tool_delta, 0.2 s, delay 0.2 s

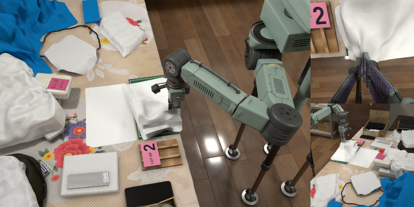R 70 965 766, 0 100 1, -11 -1 99, 2. Camera 1053, 0 77 64, 100 0 0

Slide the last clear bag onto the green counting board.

R499492561500500500540
